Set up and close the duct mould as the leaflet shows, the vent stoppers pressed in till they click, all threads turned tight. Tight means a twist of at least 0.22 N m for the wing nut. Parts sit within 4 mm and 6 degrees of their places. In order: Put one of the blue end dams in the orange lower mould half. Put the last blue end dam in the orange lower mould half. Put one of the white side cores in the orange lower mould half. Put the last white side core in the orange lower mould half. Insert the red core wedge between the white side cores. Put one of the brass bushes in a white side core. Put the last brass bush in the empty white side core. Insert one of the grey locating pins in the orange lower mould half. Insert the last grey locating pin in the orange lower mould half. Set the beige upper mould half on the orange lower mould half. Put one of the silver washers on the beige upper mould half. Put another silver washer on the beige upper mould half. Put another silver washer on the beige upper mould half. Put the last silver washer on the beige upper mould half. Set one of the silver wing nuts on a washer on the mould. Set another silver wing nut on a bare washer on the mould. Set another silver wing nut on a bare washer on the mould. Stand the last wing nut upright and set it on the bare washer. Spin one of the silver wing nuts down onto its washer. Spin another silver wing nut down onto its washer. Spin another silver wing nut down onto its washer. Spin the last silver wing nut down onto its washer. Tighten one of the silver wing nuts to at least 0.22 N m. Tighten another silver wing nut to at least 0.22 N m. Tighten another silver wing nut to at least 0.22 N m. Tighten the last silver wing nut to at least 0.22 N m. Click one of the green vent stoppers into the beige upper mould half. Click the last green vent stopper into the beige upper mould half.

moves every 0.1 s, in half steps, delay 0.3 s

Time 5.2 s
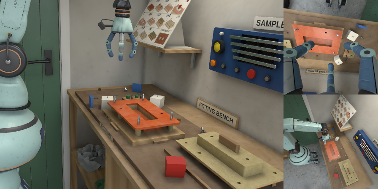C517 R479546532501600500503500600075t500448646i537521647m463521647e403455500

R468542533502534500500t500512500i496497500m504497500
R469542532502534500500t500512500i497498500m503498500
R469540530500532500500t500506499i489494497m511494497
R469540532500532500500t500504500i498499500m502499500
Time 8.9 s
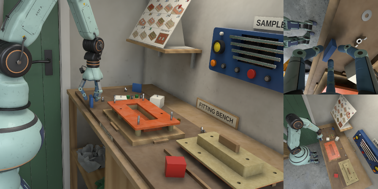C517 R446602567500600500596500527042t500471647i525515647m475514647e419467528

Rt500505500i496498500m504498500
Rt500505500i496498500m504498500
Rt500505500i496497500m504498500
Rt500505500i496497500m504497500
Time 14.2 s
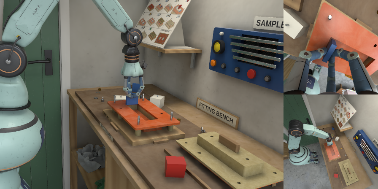C517 R493587536506600503538501407008t500482647i508506643m494506644e430466510

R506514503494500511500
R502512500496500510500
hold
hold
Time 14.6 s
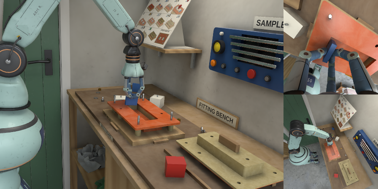C517 R494588536502600501538500408008t500483646i508506644m495506644e433469512

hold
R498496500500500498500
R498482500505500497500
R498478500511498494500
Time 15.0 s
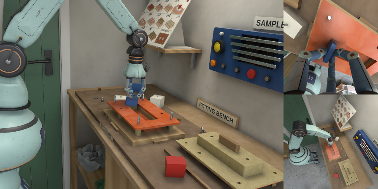C517 R494589536499600500538501408008t500483646i509506644m495506644e434470512

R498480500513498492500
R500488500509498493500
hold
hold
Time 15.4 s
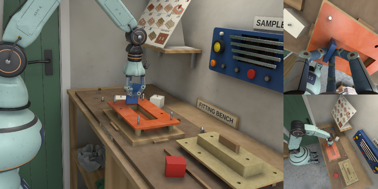C517 R494585536502600505539504408008t500483646i508506644m495506644e430467510

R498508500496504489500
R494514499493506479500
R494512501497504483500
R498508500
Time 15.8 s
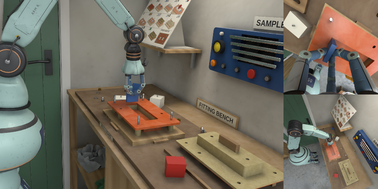C517 R494585536505600508539505408008t500483646i508506644m495506644e429466509

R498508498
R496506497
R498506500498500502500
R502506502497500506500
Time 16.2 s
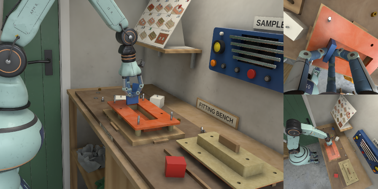C517 R494587536514599505537499407008t500483646i508506644m495506644e427465510

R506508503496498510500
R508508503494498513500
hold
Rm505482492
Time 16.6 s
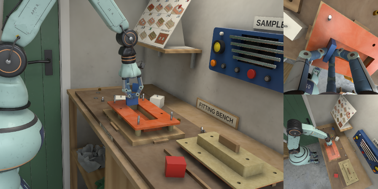C517 R494588536512599504537499407008t500483646i508506644m495506644e429466511

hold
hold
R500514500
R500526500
